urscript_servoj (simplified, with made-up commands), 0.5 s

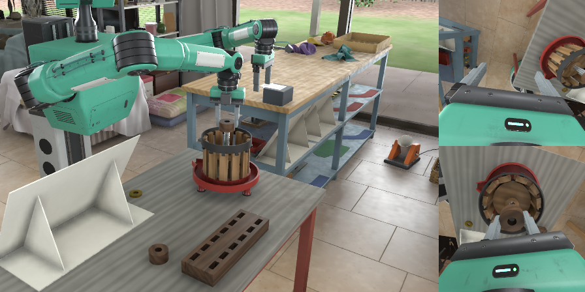R joints 113 4 -108 87 -66 76 -28, 546 92 242, 1 0 -100, 96 26 1, 49. L joints 97 62 -79 102 97 -106 41, 559 378 304, 0 -1 -100, 0 -100 1, 110. Torso joints 581. Base. Camera 1111 -1149 768, -39 82 -41, 90 44 2
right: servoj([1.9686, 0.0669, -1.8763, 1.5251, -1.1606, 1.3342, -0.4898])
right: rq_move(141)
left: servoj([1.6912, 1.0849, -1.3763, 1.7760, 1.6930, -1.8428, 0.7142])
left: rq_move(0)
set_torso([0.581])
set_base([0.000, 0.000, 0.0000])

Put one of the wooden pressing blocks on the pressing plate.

right: servoj([1.8861, 0.0540, -1.9337, 1.5434, -1.2406, 1.2514, -0.4585])
right: rq_move(164)
left: servoj([1.6913, 1.0854, -1.3762, 1.7768, 1.6931, -1.8428, 0.7147])
set_base([0.000, 0.000, -0.0004])
